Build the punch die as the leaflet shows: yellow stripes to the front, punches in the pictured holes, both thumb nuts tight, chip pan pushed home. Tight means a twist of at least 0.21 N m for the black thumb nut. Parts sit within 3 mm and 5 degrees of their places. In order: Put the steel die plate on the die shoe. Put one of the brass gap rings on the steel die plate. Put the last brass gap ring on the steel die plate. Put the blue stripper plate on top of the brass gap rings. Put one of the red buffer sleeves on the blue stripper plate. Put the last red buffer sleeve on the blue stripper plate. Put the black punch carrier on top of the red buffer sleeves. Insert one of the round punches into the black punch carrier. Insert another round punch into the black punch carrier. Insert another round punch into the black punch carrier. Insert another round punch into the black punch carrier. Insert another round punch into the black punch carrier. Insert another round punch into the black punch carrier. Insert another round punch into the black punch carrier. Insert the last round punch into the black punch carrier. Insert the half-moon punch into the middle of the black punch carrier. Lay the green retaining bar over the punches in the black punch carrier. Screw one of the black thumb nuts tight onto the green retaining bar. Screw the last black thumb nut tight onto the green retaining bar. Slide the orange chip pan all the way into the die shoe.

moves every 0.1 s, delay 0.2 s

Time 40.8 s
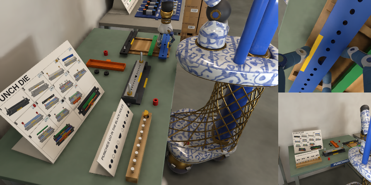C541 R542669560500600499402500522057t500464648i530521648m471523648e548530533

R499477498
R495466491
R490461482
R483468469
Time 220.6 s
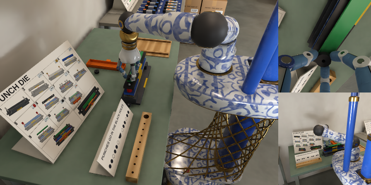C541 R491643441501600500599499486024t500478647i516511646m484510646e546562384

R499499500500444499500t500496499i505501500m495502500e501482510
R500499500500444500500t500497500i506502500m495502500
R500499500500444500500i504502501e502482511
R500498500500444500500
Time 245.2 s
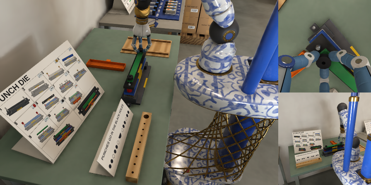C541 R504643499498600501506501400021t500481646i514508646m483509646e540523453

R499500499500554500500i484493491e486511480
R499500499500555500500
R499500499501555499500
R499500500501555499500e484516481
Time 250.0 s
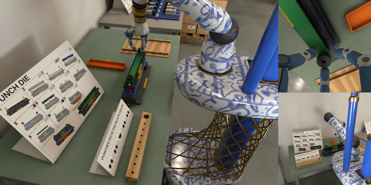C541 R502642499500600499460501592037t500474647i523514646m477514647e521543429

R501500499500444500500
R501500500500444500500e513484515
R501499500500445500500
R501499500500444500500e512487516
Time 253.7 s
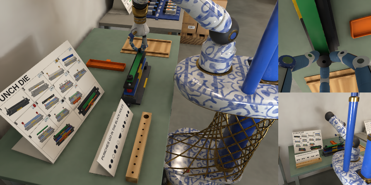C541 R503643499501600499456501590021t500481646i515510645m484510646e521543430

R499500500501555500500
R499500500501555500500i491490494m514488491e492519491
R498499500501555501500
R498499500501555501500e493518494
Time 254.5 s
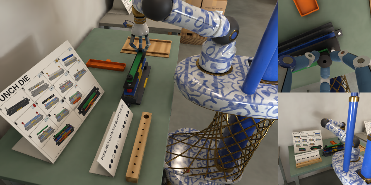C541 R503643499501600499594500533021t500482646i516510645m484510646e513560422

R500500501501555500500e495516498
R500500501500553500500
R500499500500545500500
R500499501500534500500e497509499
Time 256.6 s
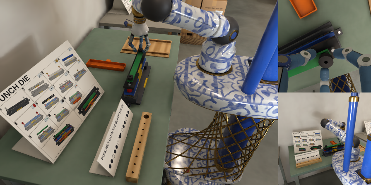C541 R502642499500600498589500545037t500474646i523513646m477514646e514558423

R500500500499444500500
R500500500499443500500e509481509
R501499499499444500500
R501499499499443500500e510481510
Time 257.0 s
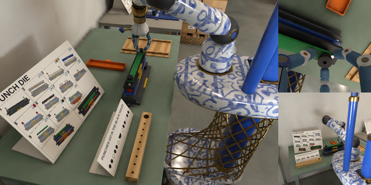C541 R502642499501600499524501597037t500473646i523513647m477514647e517550426

R501500500500443500500
R501500500500444500500e511482512
R501499500499444500500
R501499500499444500500e512482515
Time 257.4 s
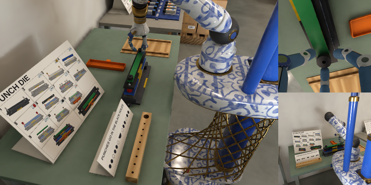C541 R503642499501600499442501581037t500473646i523513647m477514647e522542430

R501500500499443500500
R501500500500444500500e513485516
R500499500500444500500
R500499500500444500500e512487517
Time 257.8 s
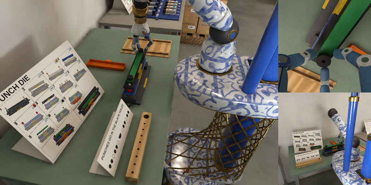C541 R503642499500600498400501509037t500473646i523513647m477514647e527534437

R501500501499444500500
R501500500499444500500e511490517
R500500501500444500500
R500500500500446500500
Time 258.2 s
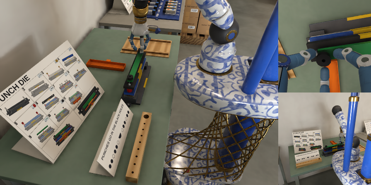C541 R503642499500600498428499430037t500473646i523513647m477514647e533528445

R500499501500457500500e508494512
R501499500500469500500
R500500499500483500500
hold
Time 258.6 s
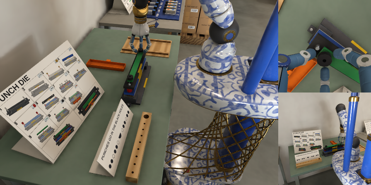C541 R503642499501600499497499400037t500473646i523513647m477514647e537524452

hold
hold
R500501500t500505500i496497500m504497500
R500502501500501500500
Ri496497500m505497500
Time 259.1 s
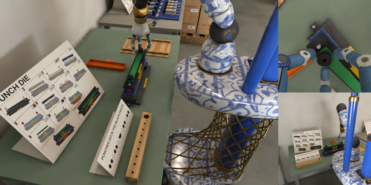C541 R503642499501600499513499401037t500473646i523513647m477514647e538524453

R500500500500502500500t500505500i495497500m505497500
R501500499500509500500t500503499i495497498m505497498
R500500499500519500500t500510496i486492493m513492493
R500500500500534500500t500510495i485492492m513492492e493505489
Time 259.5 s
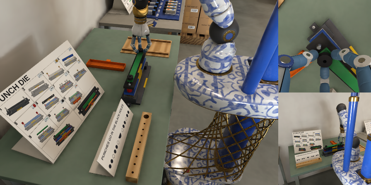C541 R503643499501600499511499401026t500479646i519511647m482511647e537524453

R500500500500548500500i487494493m511493493
R500499499501554500500t500512494i485493491m513491492e489509483
R500499500501554500500t500514493i482491490m516489491
R500499499500555500500t500517491i479489487m520487487e488512482
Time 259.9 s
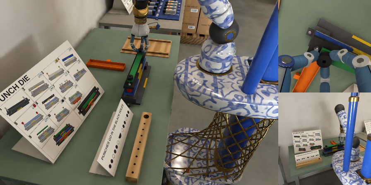C541 R503643499501600498462499407021t500480646i517509646m485509645e535526449

R500499499500555500500t500518490i478488486m521487486
R499499499500555500500t500518491
R499499499500555500500m521486486e487515482
R499499499501555500500
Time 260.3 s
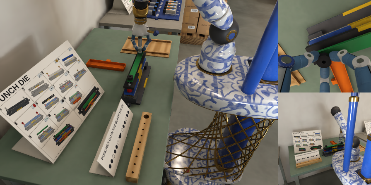C541 R503643499501600499406500466020t500481645i515509645m485509645e530531441

R499499499501554500500
R499499499500554500500e488518485
R499499499500555500500i481487487
R499499499500555500500e489519486
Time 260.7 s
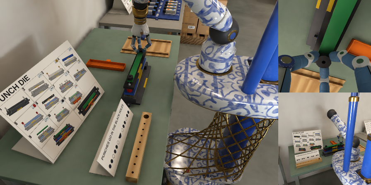C541 R503643499500600499412501547020t500481645i514509645m484509645e524538434

R499499499500555500500
R499499499501555500500e491519488
R499499499501555500500
R499499499500555500500e491518491
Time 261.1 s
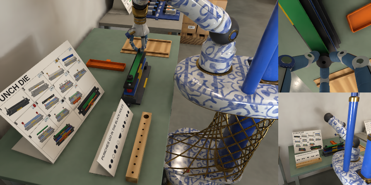C541 R503643499501600498476502597020t500481645i514509645m484509646e519546428

R499499499500555500500
R499499499501555500500t500516492i481486488m520485487e493518492
R499499500501555500500
R499499500501555500500e494517495
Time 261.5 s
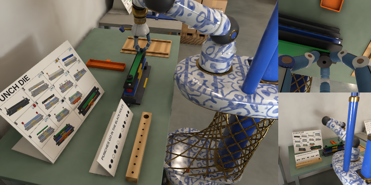C541 R503643499501600498556501583020t500482645i515510645m485510646e515554424

R499499500501555500500
R499499500501556500500t500515492i481487488m518485487e495516496
R500499500500556501500
R500499500500555501500i481487488m517485488e495515497
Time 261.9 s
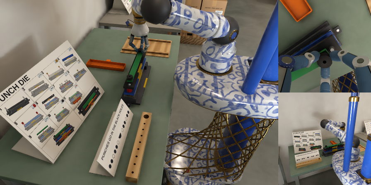C541 R503643499501600499599499513021t500482645i516510646m485510645e513562421

R500499500501553500500
R500499500501545499500
R500499501500534500500e497509500
R500499501500519500500
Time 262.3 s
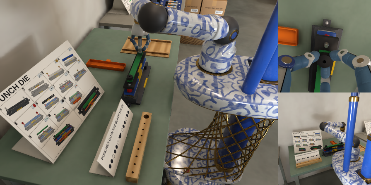C541 R503643499500600499576499436021t500482645i516509646m485510645e511569420

hold
hold
hold
R500499501500496500500t500508496i489494495m509492495
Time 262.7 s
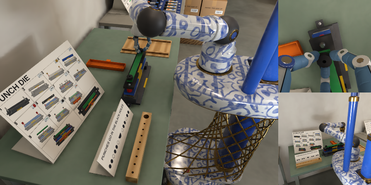C541 R503643499501600499552499414021t500481645i517509646m485510645e510572419

R500499501500489500500t500499500i499500500m501500500
R500499501499470500500i501500500m499501500
R499499501499452500500t500499500i502500500e503486504
R500499501499444500500t500498500m499501499
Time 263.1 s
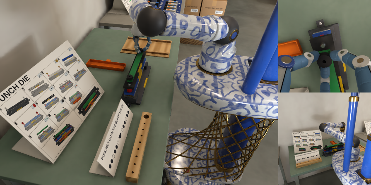C541 R503643499501600499558499418022t500480646i517510646m485510646e510571419

R500499500499444501500t500497500i502499499m498501499e505484503
R500499500499444500500t500497500i503501499m498502499
R500499500500444500500e506484503
R500499500500444500500
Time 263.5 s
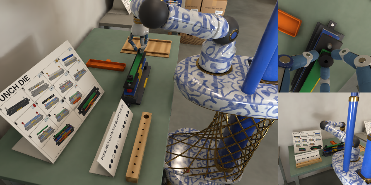C541 R502643499500600498598499482028t500478646i520511647m482511646e512564421

R500499500499444500500t500499500m499501500e506483505
R500499500499444500500
R500499500499444500500e507482506
R500499499499444500500i500501501m499500501
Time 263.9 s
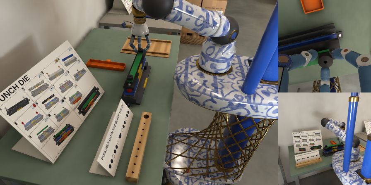C541 R502643499501600499578500563032t500476646i522512646m480513645e514557423

R500500499499444500500t500499501i501501501m498500501e509482508
R500500500500443500500
R501500500500444500500e510482510
R501499499499444500500t500499500
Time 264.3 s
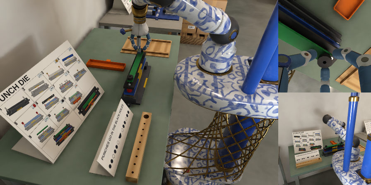C541 R502643499501600498503502600034t500476646i522512646m479513646e518549427

R501499499499444500500e511481513
R501500500499444500500t500499500i500501500
R501500500499444500500e511483515
R501499500500443500500m499500501
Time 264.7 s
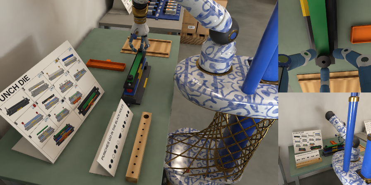C541 R503642499500600499426501567035t500474646i523513647m478513646e523540432

R501500500500444500500e513484515
R500500500499445500500
R500500501499444500500e512487517
R501499501500443500500
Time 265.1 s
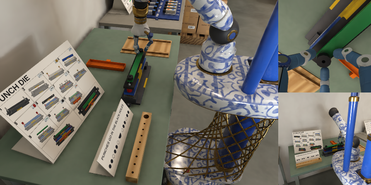C541 R503643499500600499401500488037t500474647i523513647m477513647e528532439

R501500500500444500500e511489516
R500500500500445500500
R500500501499447500500
R500499501499457500500e508495512
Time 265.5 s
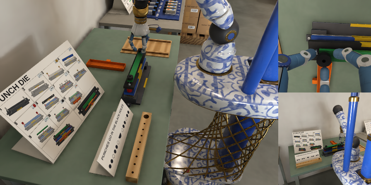C541 R503643499500600499445499416037t500474647i523513647m477513647e534527447

R500500500500469501500
R500500499500484501500
R501500500500495500500
hold
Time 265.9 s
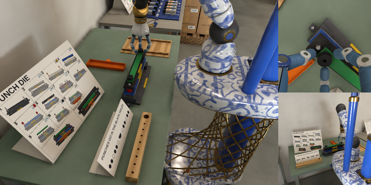C541 R503643499500600498508498400037t500474647i523513647m477513647e537524452

hold
R500500500t500503500i498498500m503498500
R500501500500501500500t500505500i496497500m505497500
Rt500505500i496497500m505497500
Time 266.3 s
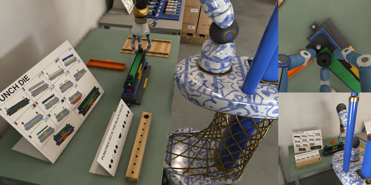C541 R503643499500600499512499401037t500474647i523513647m477513647e538524453

R500500500500502500500t500505500i496497500m505497500
R500500500500509500500t500501500i498499500m502499499
R500500500500518500500t500506497i492496496m509495495
R500500500500534500500t500511495i486493493m514492492e492505489
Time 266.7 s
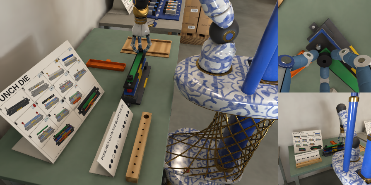C541 R503643499500600499508499400025t500479647i519510647m483510647e537524453

R500500499500548500500t500509496i489494494m510493494
R500500499501554499500t500511495i486492493m513490493
R500500499500555499500t500514493i483491490m516489490e488511482
R500499499500555500500t500516492i481490489m518487489
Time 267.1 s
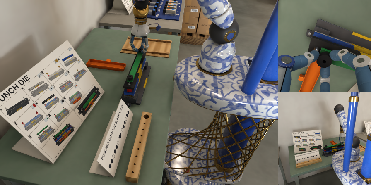C541 R503643499500600499453499412022t500481646i517509646m485510645e535526449

R500499499501554500500t500518491i479489487m520486487e488513482
R500499499500555500500
R499499499500556500500i480488488e487516482
R499499499500555500500i482488488
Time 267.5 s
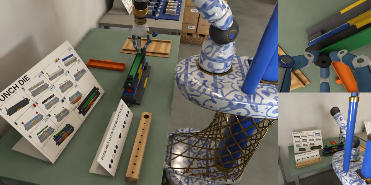C541 R503643499501600499403500476020t500481646i515509645m485509645e529531441

R499499499501555500500e488517483
R499499499500555500500
R499499499500555500500i483489489e488519486
R499499499500555500500
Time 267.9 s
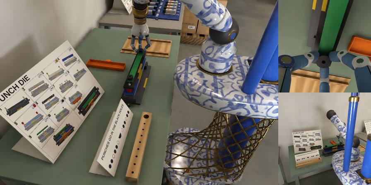C541 R503643499501600499418501557020t500481646i515509645m484509646e524538434

R499499499501555500500e490519487
R499499499501555500500t500516492i484488490m520487488
R499499499500555500500e491519490
R499499499500554500500
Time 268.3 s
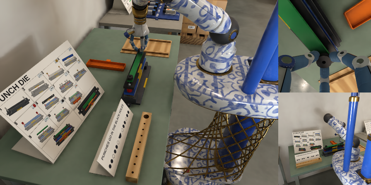C541 R503643500501600499487501599020t500481646i515509645m484509646e519547428

R498499499501554500500t500515492m518486488e493518492
R499499500501555500500
R499499500501556501500t500514493i484488490m517486489e493517494
R499500500500555501500i485488490
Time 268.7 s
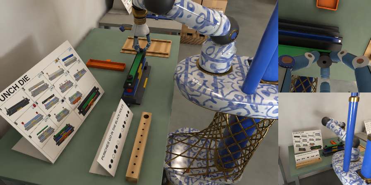C541 R503643500501600499565500576021t500482645i515510646m485510646e515555424

R499500500500555500500e494517496
R499499500501556500500
R499499500501555500500e495517496
R500500501500555500500
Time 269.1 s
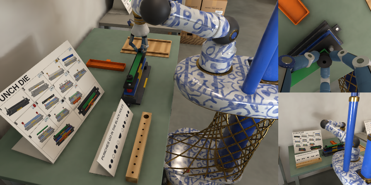C541 R503643500501600499600499502021t500482645i516509646m485510646e512562422

R500500501500553500500i483488489m515485489
R500499501501545500500e497511498
R500499501501534500500
R500499501500519500500
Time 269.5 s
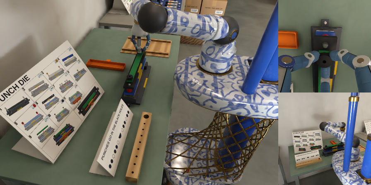C541 R503643499500600498571499429021t500481646i516509646m485510646e511568420

hold
Rt500516492i482489489m516485489
hold
Rt500512494i486491492m513489492
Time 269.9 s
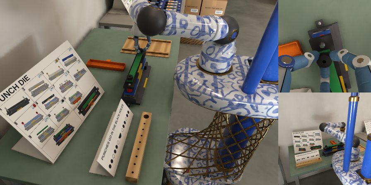C541 R503643499500600498552498414021t500481646i516509645m485509646e510571420

R500499501500496500500t500504498i495497498m504496498
R500499501500489500500t500499500i501500500m499500500
R500499501500471500500t500499500i501500500m499501500e502494501
R499499501500452500500t500498500i502500500m499501500
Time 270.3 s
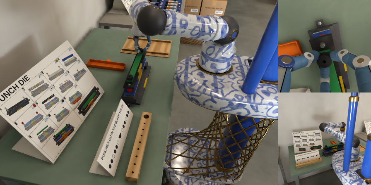C541 R503643499500600498555498417022t500481646i516510646m484510646e510571420

R499499501499445500500t500497500i502499499m499501499e503487503
R500499501499444500500t500496500i503500499m497502499
R500500500499444500500e505484502
R500499500500444500500
